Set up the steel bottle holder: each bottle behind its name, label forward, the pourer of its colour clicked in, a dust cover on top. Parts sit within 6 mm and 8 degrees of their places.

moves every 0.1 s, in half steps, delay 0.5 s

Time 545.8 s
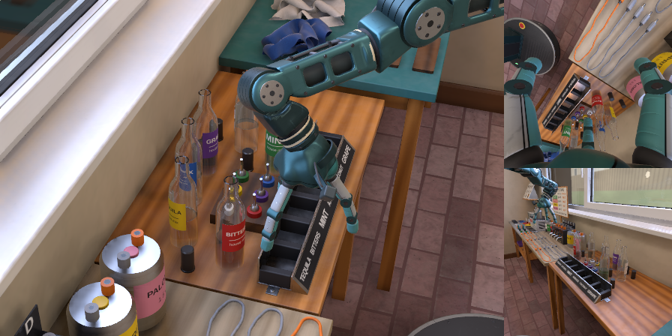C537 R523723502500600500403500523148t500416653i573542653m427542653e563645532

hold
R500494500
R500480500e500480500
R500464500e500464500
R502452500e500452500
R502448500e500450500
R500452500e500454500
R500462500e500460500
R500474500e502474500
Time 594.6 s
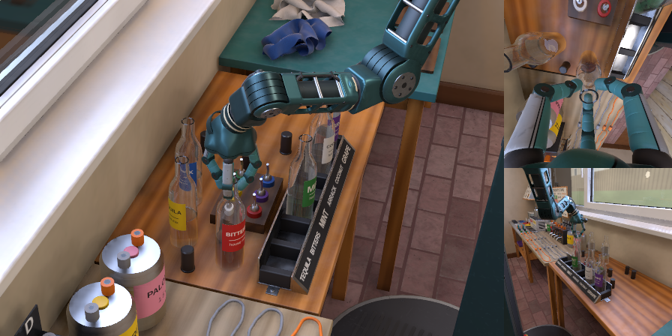C537 R494747553500600500581500441021t500482652i518510652m484509652e567697573

R500496500
hold
hold
R500474500
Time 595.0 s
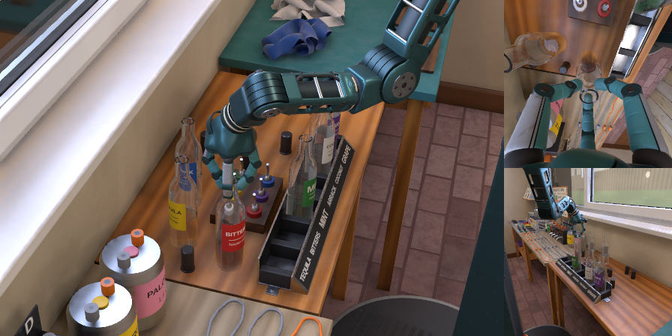C537 R494747553500600500581500441021t500482652i518510652m484509652e567697573

R502450500
R506430501500498500500t500522488i473483482m525485483
R513420505500492500500t500525486i470482479m528484480
R524428510500484500500t500527483i467480475m531482476
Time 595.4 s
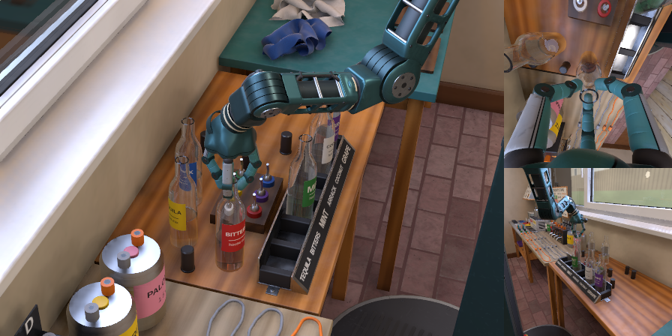C537 R494747553500600500581500441021t500482652i518510652m485509652e567697573

R537448516500478498500t500527484i468480476
R546464520500472498500i468480476
R556472525500468498500i468480475
R563482528500466498500i468480475
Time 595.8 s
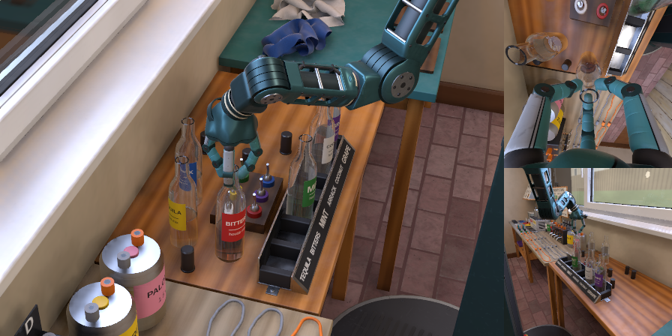C537 R495736553499600500581500442021t500482652i518510652m485509652e566696573

R569492530500466500500i468480475
R573500531500466500500i468479475
R571502530500468500500i468479475
R558502525499474498500i468479475
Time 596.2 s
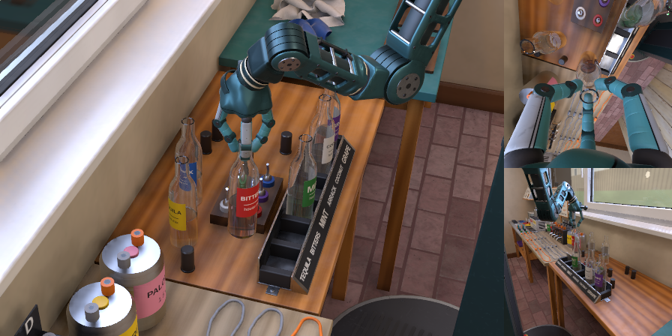C537 R503725557500600500591500458020t500482652i518510652m485509651e573699577

R541502517499482498500i468479475
R520502509500490500500i468479475m530483477
R507500504i468479475
R500498500i468479475
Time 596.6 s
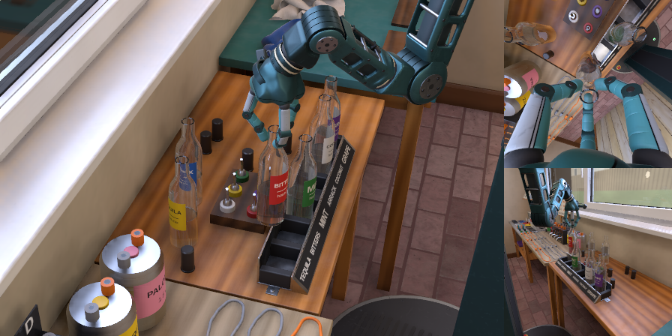C537 R519724564499600500599501483020t500482652i518510652m485509651e588704585

Ri468479475
Ri468479475
Ri468479475
Ri468479475
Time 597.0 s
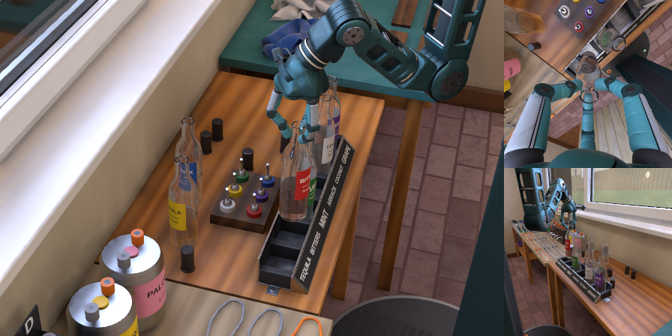C537 R526725567500600500600500495020t500482652i518510652m485509651e595704588

Ri468479475
Ri468479475
Ri468479475
Rt501527484i468478475
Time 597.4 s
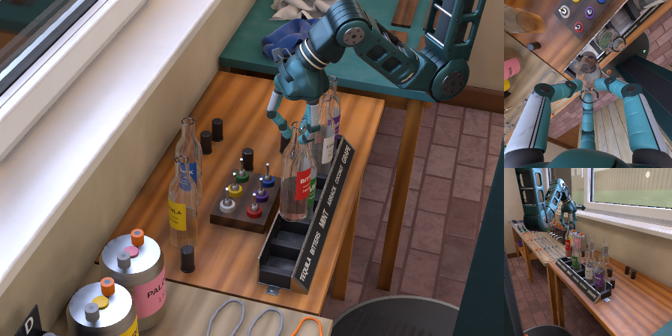C537 R526725567500600500600500495020t500482652i518510652m485509651e594704588

Rt501527484i468478475
R502498500t501527484i468478475
R502500500t501527484i468478475
Rt501527484i468478475
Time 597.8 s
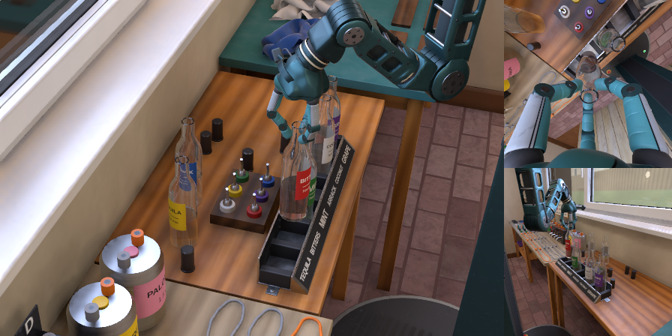C537 R526725567500600500600500494020t500482652i518510652m485509651e594704588

Rt501527484i468478475
Rt501527484i468478475
Rt501527484i468478475
R500506502t501527484i468478475
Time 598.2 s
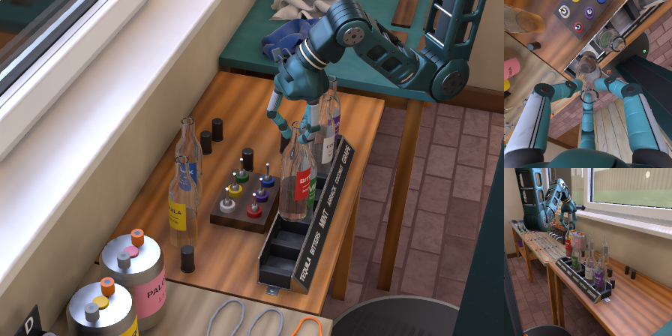C537 R526725567500600500600500494020t500482652i518510652m485509651e595704588

R499524504t501527484i468478475
R499544504t501527484i468478475
R500562502t501527484i468478475
R500566500t501527484i468478475
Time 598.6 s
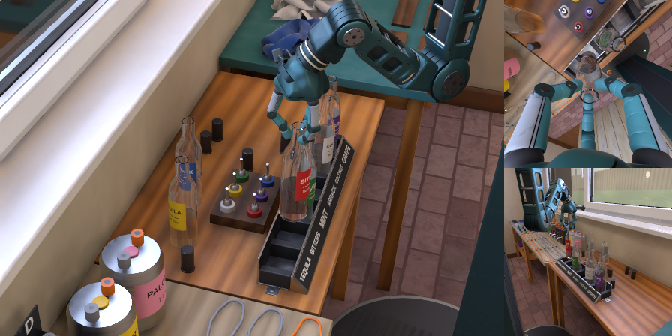C537 R526726567500600500600500494020t500482652i518510652m485509651e595704588

R502556500t501527484i468478475
R502542500t501527484i468478475
R500528500t501527484i468478475
R500516500t501527484i468477475
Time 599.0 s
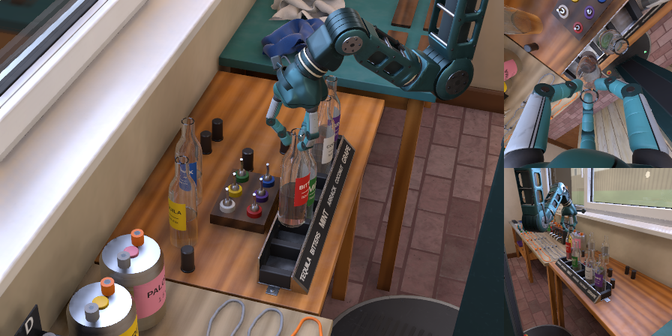C537 R526733568500600500600500494020t500482652i518510652m485509651e599704590

Rt501527484i468477475m530483478
Rt501527484i468477475
Rt501527484i468477475
Rt501527484i468477475
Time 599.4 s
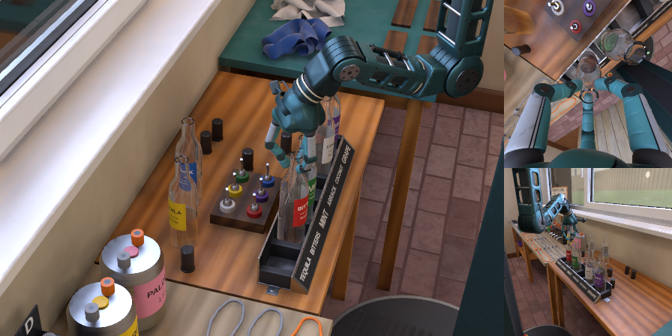C537 R526745568500600500600500495020t500482652i518510652m485509651e603704592

R500502500t500514493i482487490m516491491
R500500500t500499500i499500500m501500500
Ri501500500m499500500
Rt500499500i501501500m499501500
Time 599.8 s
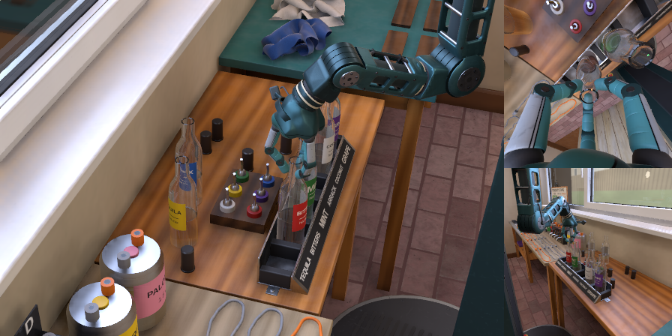C537 R526746568500600500600500494020t500482652i518510652m485509651e603704592

Rt500499499i501501499m499501499
Rt500498500i502501500m499501500
Rt500491500i508504500m492505500
Rm490506500
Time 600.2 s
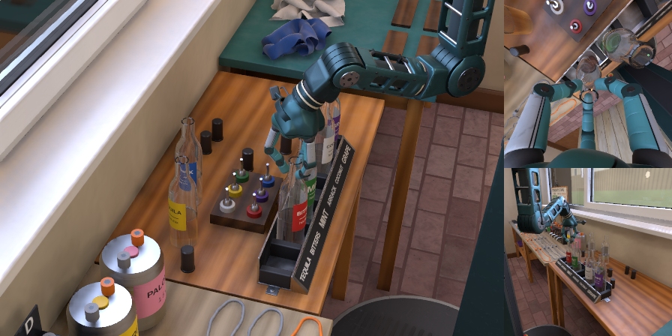C537 R526746567500600500600500494023t500480652i518511652m484509652e603704592

Ri504503500m491505500
Rm496502500
Rm500500501
R500488500
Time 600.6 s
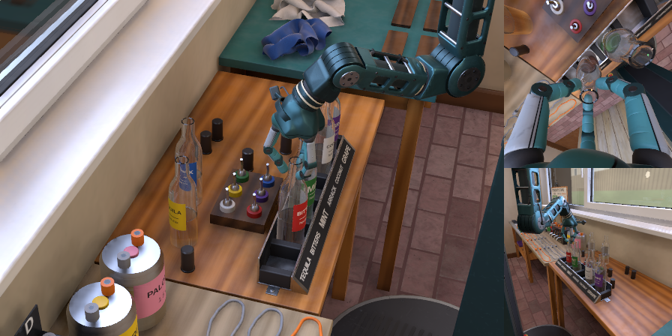C537 R526746567500600500600500494028t500478652i521512652m482511652e603704592

R500466500
R496446499500504500500
R490434499500508498500t500499501
R477436500500514498500
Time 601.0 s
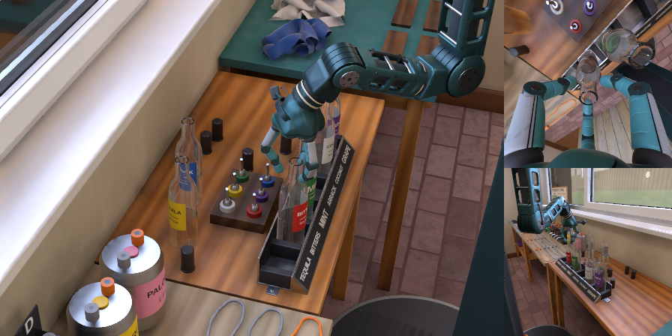C537 R526746568500600500600500494044t500471652i526515652m473516652e603704592

R463448501500522500500
R452466500500528500500
R444478502500530500500
R435490502500532500500
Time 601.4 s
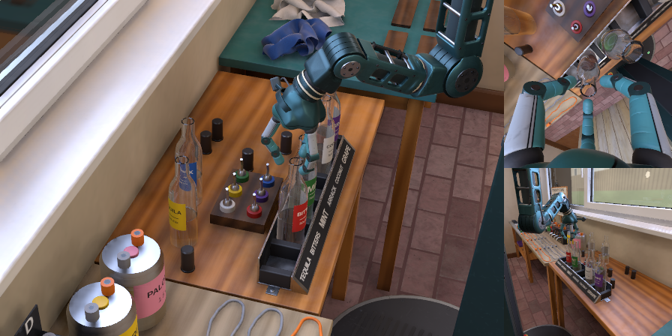C537 R525736568500600500600500492044t500470652i526515652m474515653e598704590

R425500502500534500500
R421508503500534500500
R415516503502534500500
R415522503502534500500
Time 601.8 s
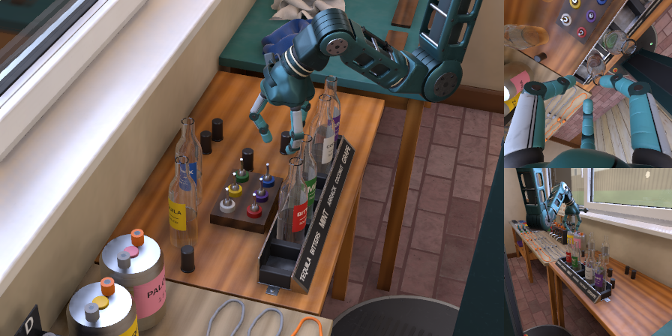C537 R517728568500600500597500475044t500469653i526515652m474515653e585703585

R415524501500534500500
R415526501500534502500
R417526502501534502500
R427524502501528502500
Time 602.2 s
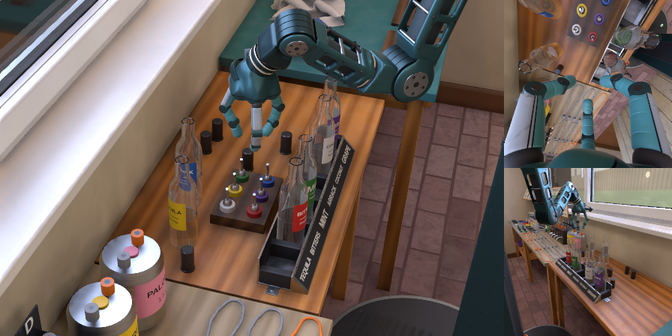C537 R500728568500600499587499451044t500469653i526515652m474515653e569699580

R444520502500522502500
R465512501500514502500
R485504500
hold
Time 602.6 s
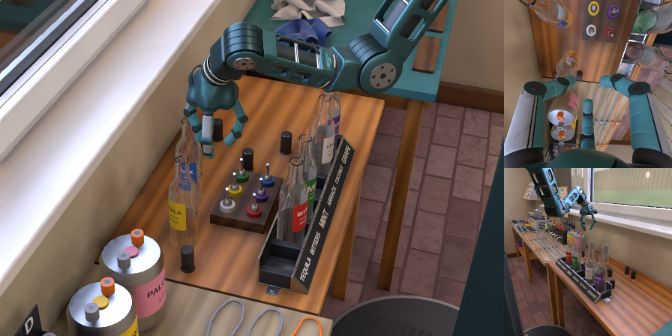C537 R479735569501600500569499428044t500469653i526515652m474515653e553690576

hold
hold
hold
hold
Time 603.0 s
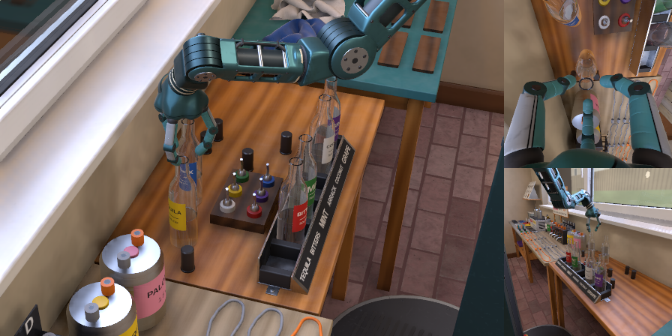C537 R471738569501600500561500421044t500469653i526515652m474515653e544683574

hold
R500518500t500506500i496498501m505497500
R498538500
R498544500t500506499i496498500m505497499
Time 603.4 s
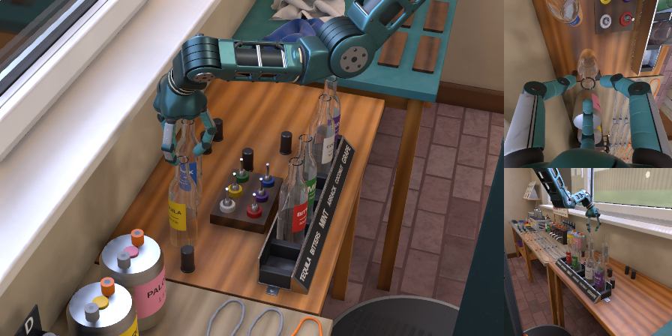C537 R471738569500600500561500421044t500469653i526515652m474515653e545684574

R498538500t500506500i495497500m505497500
R500522500t500506500i495497500m505497500
Rt500505500i495497500
Rt500506500i497499500m505497500
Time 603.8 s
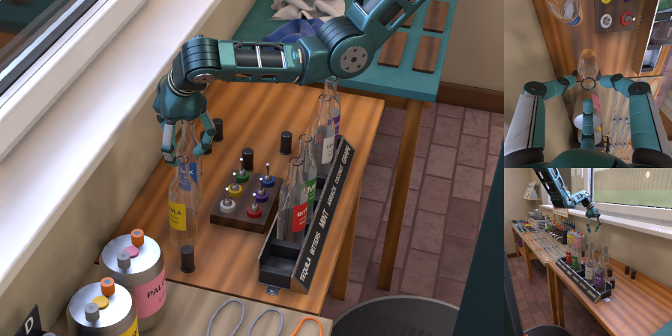C537 R471742569500600500561500421037t500474653i524514653m477513653e545683574

Rt500501500i499500500m505497500
Rt500502499i497498499m502499499
Rt500512493i483490491m515492491
Rt500521489i473484484m524486484
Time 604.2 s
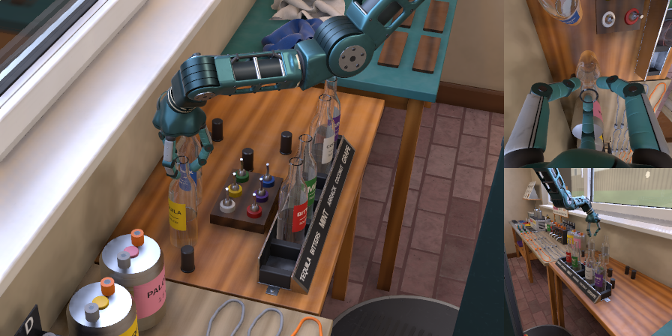C537 R470747569500600500561500421027t500480653i520511653m481511653e544683574

Rt500521489i473484483m525486484
hold
hold
hold
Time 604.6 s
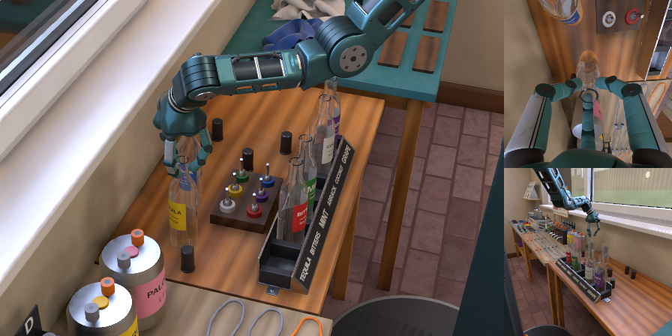C537 R470747569500600500561500421023t500481653i519511653m484509653e544683574

hold
R498498500
hold
hold
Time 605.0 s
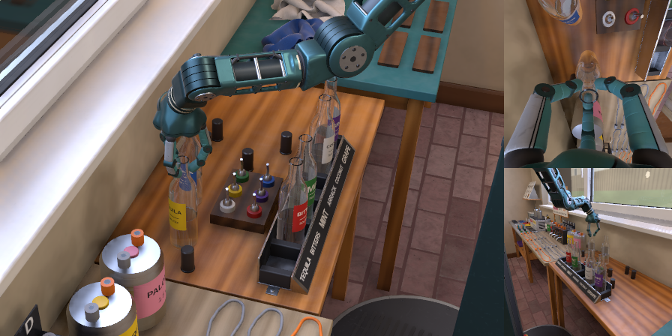C537 R471747569500600500561500421021t500482652i518510653m485509652e544683574

hold
R500474500
R502450500
R505430497500496500500t500523487i471482480m526485482
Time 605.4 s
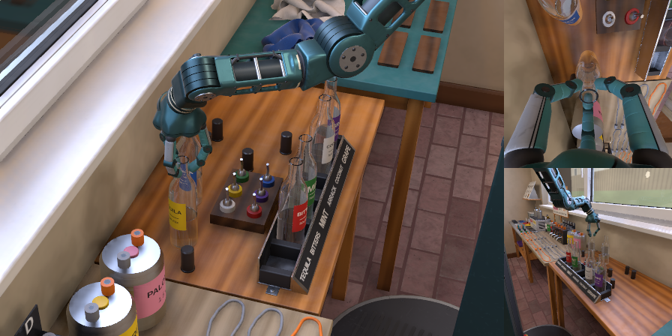C537 R470747569500600500561500421021t500482652i518510653m485509652e544683574

R514420495500492500500t500526485i468481476m529483478
R527426490500484500500t500528483i466479473m532482475
R539444485500476500500i466479473
R547460479500470500500i466479473
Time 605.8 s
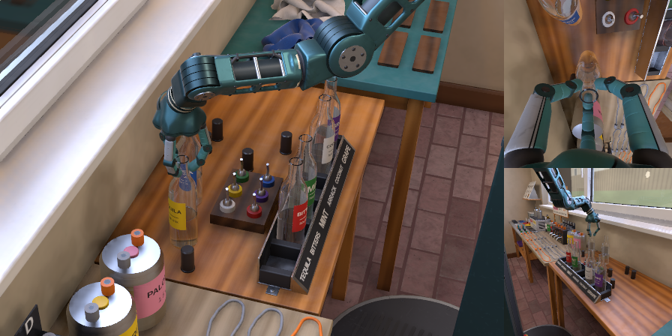C537 R470742569500600500561500421021t500482652i518510653m485509652e545684574

R554470475500466498500i466479474m531482476
R563478473500466498500i466479474
R569486470500466500500i466479474
R574494469498466500500i466479474
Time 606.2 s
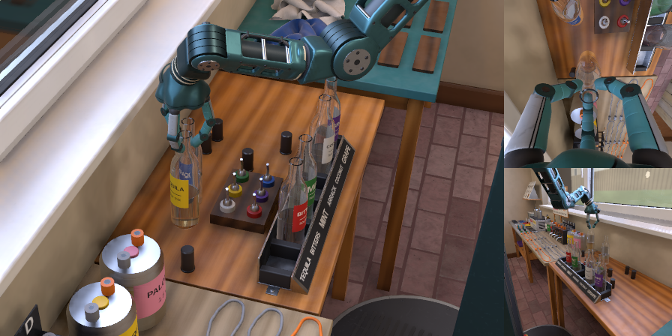C537 R474729567499600500568500427020t500482652i518510652m485508652e549687574

R576498468499466498500i466479474
R577502466500466498500i466479474
R575504465500466500500i466479474
R575504465500466500500i466479474
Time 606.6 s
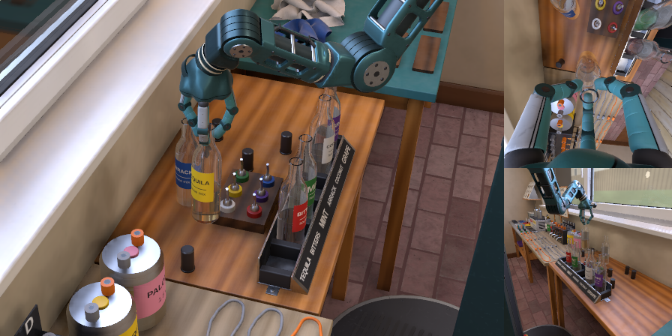C537 R487723562499600500584501446020t500482652i518510652m485508652e560694574

R574506467499468498500i466478474
R560506474499474498500i466478474
R544502482500480500500i466478474
R523500491500490500500i466478473
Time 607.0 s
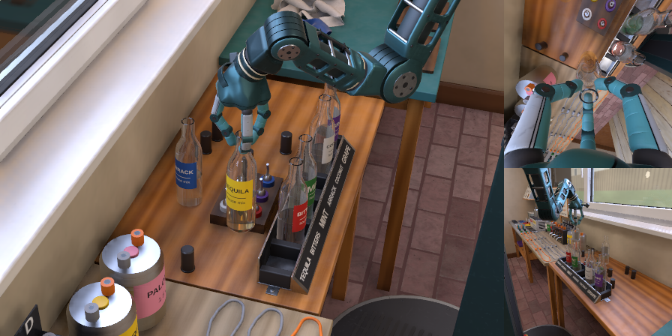C537 R504723554500600500595500470020t500482652i518510652m485508652e573699576

Ri466478473
Ri466478473
Ri466478473
Ri466478473
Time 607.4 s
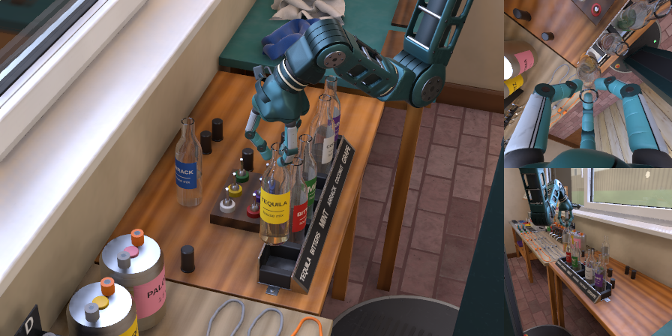C537 R519725547499600500600501493020t500482652i518510652m485508652e583702579

Ri466478473
Ri466478473
Ri466478473
Ri466478473
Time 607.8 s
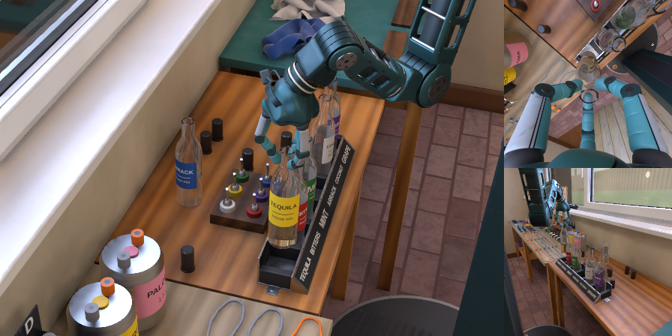C537 R520725547500600500600500494020t500482652i518510652m485508652e583702579

Ri467478473
Ri467478473
Ri467478473
Ri467478473
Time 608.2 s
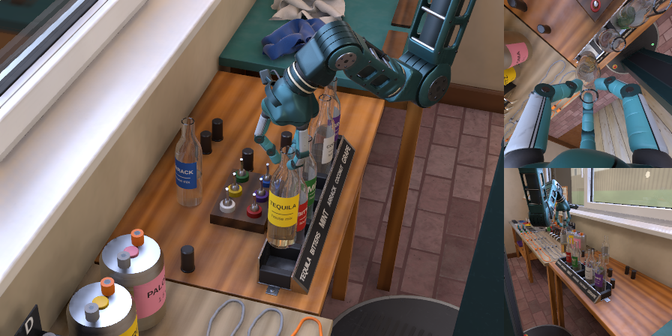C537 R520725547500600500600500494020t500482652i518510652m485508652e583702579

R502498500i467477473
Ri467477473
Ri467477473
Ri467477473
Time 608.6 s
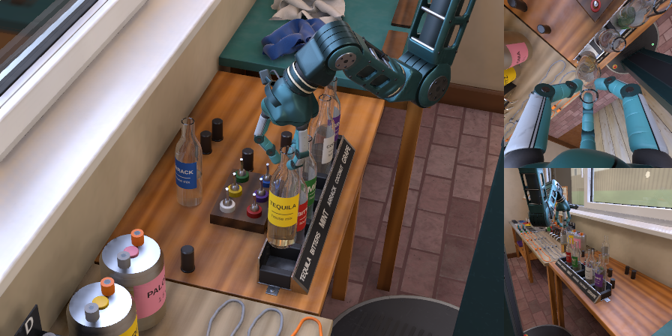C537 R520725547500600500600500494020t500482652i518510652m485508652e583702579

Ri467477473
R502506500i467477473
R503524503i467477473
R503544503i467477473
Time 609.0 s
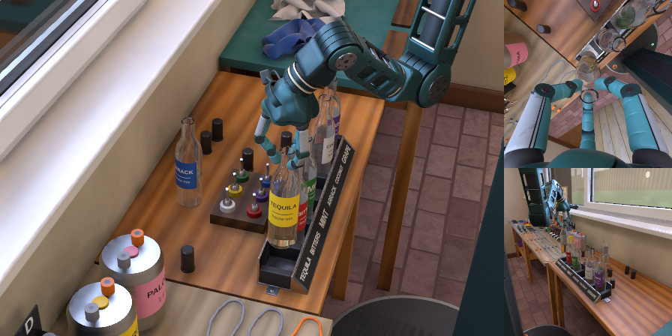C537 R520725547500600500600500494020t500482652i518510652m485508652e583702579

R501564502i467477473
R501566502t501527483i467477473
R501558502t501527483i467477473
R500542500t501527484i467477473
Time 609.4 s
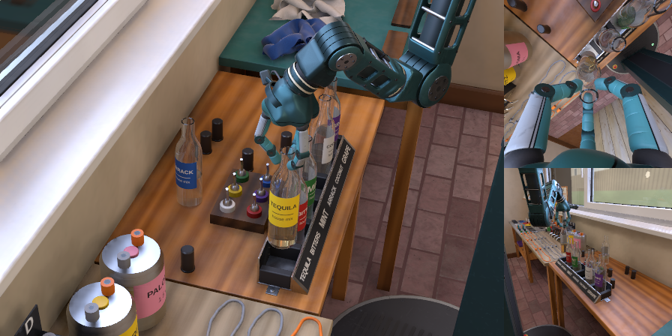C537 R520727547500600500600500494020t500482652i518510652m485508652e585703580

R500528500t501527484i467477473
R500514500t501527484i467477473
R502504500t501527484i467477473
R502500500t501527484i467477473
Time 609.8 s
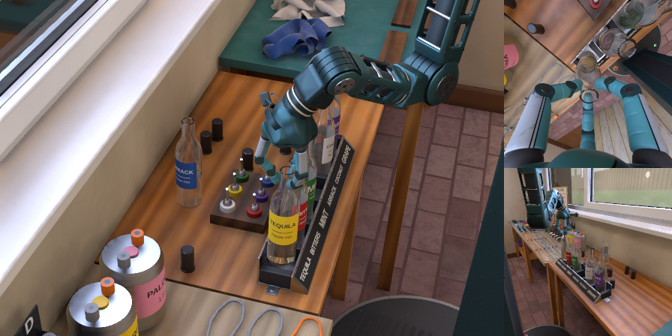C537 R520741548500600500600500494020t500482652i518510652m485508652e589704583

Rt501527484i467477473
Rt501527484i467477473m531483477
R500500500500488500500t501527484i467477473
R500500500500468500500t501527484i467477473
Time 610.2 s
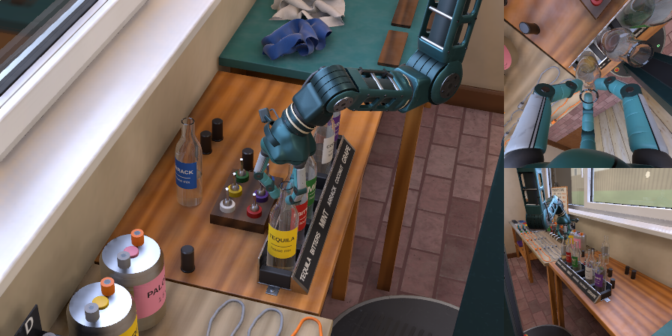C537 R520746548500600500600500494020t500482652i518510652m485508652e590704584

R500500500500454500500t501527484i467476473
R500500502498450500500t501527484i467476473
R500500502498462500500t501527484i467476473
R500500500500482500500t501527484i467476473
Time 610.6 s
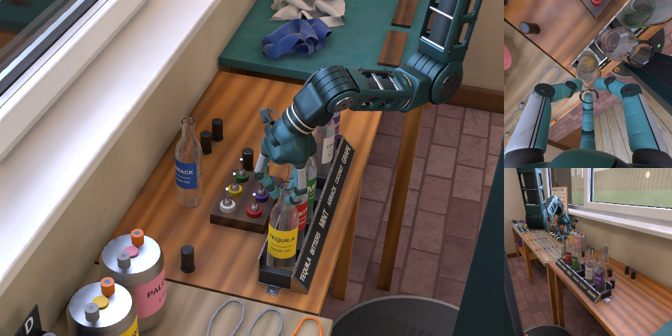C537 R520746548500600500600500498020t500482652i518510652m485508652e590704584

Rt501527484i467476473
Rt501527484i467476473
Rt501527484i467476473
Rt500515493i482487489m517491490
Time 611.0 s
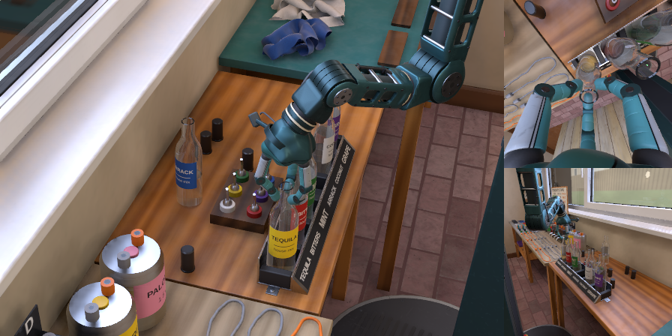C537 R520746548500600500596500528020t500482652i518510652m485508652e592704586

Rt500501500i499500500m501500500
Rt500499500i501500500m499500500
Rt500499500i501500500m499501500
Rt500498499i501501499m499501499
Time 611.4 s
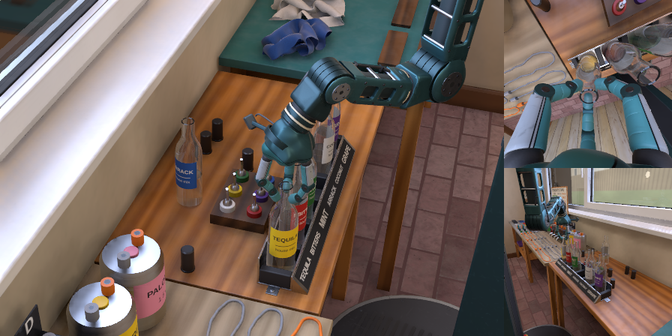C537 R520746548500600500595500532020t500482652i518510652m485508652e592704586

Rt500498499i501501499m498501499
R500500500500512500500t500491500i507504500m491505500
R500500500500536500500i507504500
R500500500500560500500i504502500m494504501
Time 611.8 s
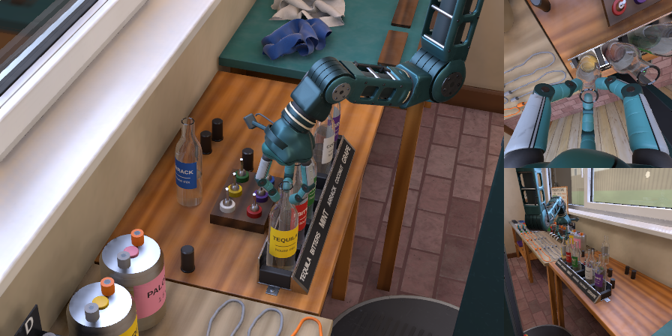C537 R520746548500600500595500532025t500480652i520512653m483510652e592704586

R500500500500574500500
R500500500500582500500
R500498498500584500500
R500500498500578500500
R498500500502568500500
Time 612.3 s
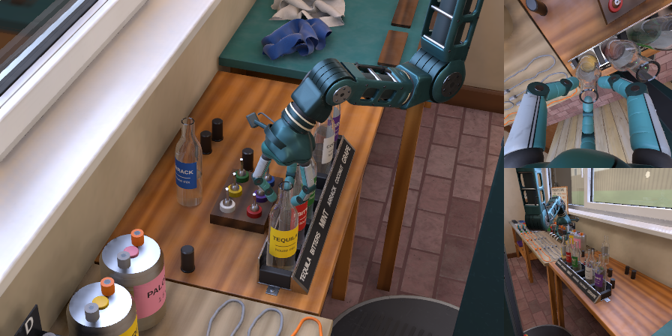C537 R520746548500600500600500507042t500471652i526515652m475514652e591704585

R498500500502548500500
R500500500500522498500
hold
hold
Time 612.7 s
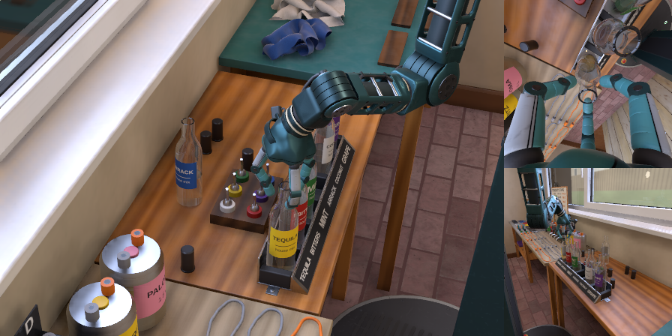C537 R520746548500600499586500448042t500471652i526515652m475514652e586703580

hold
Rt500505500i496498500m504498500
R500502500
Rt500505500i496498500m504497500
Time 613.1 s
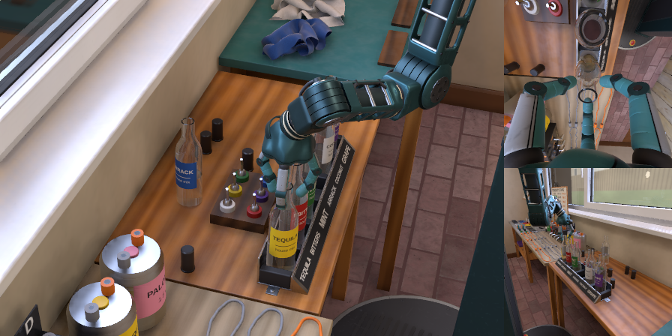C537 R520746548500600500572500431042t500471652i526515652m475514652e583702577

Rt500505500i496498500m504497500
Rt500505500i496498500m504497500
Rt500505500i496498500m504497500
Rt500499500i496498500m505497500
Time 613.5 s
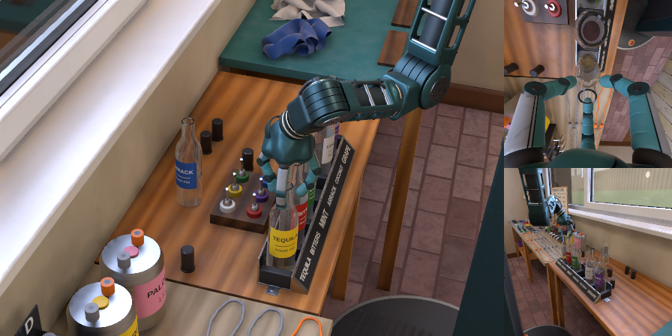C537 R520746548500600500572500431038t500473652i524514652m476514653e583702577

Ri496497500m505497500
Rt500506498i494497497m506497497
R500500498500496500500t500517493i482490490m518490489
R500500500500474500500t500523489i475485483m525486482
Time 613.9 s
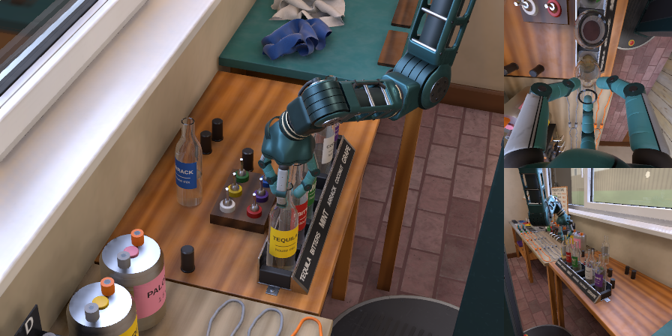C537 R520747548500600500572500431027t500479653i520511652m481511653e583702577

R500500500500450500500t500520490
R502498500500432500500m524487484
R502498500498422501500
R500498500498418501500t500522488i472484481m526485481
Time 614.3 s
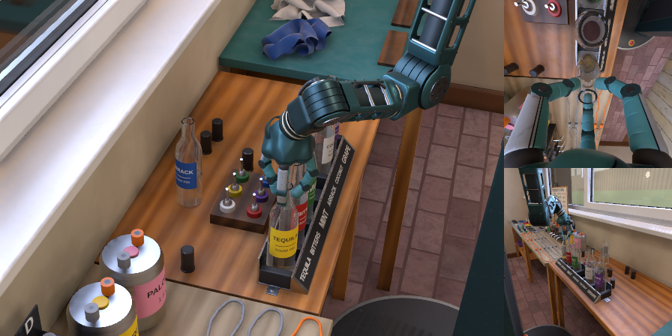C537 R520747548500600500572500431023t500479652i518510653m484509653e583702577

R500498502500418500500t500525486i469483478m529484478
R500498502500426500500t500527484i467481475m532482475
R498498500498440501500m532482475
R498498500498466501500m532483475
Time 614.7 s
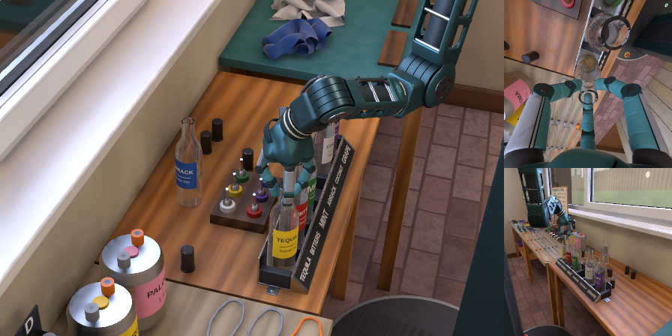C537 R520747548501600500594499466021t500481652i518510652m485509652e588703582

Rm532483475
hold
Ri466482475m532483475
Ri466482475m532483475
